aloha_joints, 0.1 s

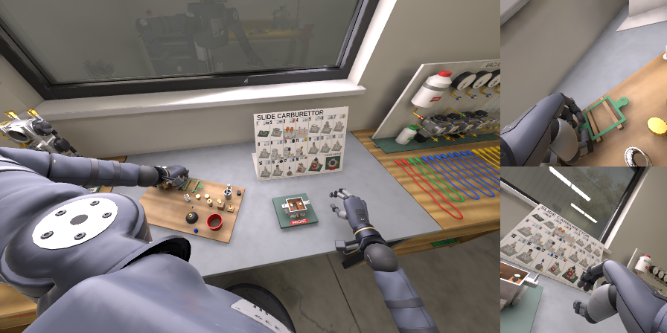R joints 12 28 -37 100 21 -11 18, 562 -51 72, 52 49 -70, 64 31 70, 23, tips 15 28 124, 23 65 125, 6 66 125, -10 41 66, -22 39 59. L joints 73 103 -121 112 7 -23 92, 335 538 14, 5 1 -100, -94 -33 -5, 5, tips 17 -32 107, 18 -62 108, 6 -43 74, -10 -40 66, -21 -39 60. Torso joints 721. Base. Head 32 48. Camera 117 43 631, 56 36 -74, 54 -84 0
[1.269, 1.801, -2.113, 1.948, 0.115, -0.398, 1.597, 0.06, 0.017, -0.032, 0.107, 0.018, -0.062, 0.108, 0.006, -0.043, 0.074, -0.010, -0.040, 0.066, -0.021, -0.039, 0.060, 0.216, 0.497, -0.645, 1.753, 0.372, -0.190, 0.306, 0.24, 0.015, 0.028, 0.124, 0.023, 0.065, 0.125, 0.006, 0.066, 0.125, -0.010, 0.041, 0.066, -0.022, 0.039, 0.059, 0.721, 0.000, 0.000, 0.000, 0.566, 0.838]

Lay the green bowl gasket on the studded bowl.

[1.269, 1.801, -2.113, 1.948, 0.115, -0.398, 1.597, 0.02, 0.017, -0.034, 0.107, 0.019, -0.056, 0.108, 0.006, -0.043, 0.075, -0.010, -0.041, 0.066, -0.021, -0.039, 0.059, 0.216, 0.496, -0.645, 1.753, 0.372, -0.190, 0.306, 0.24, 0.015, 0.028, 0.124, 0.023, 0.065, 0.125, 0.006, 0.065, 0.125, -0.010, 0.041, 0.066, -0.021, 0.039, 0.059, 0.721, 0.000, 0.000, 0.000, 0.565, 0.838]
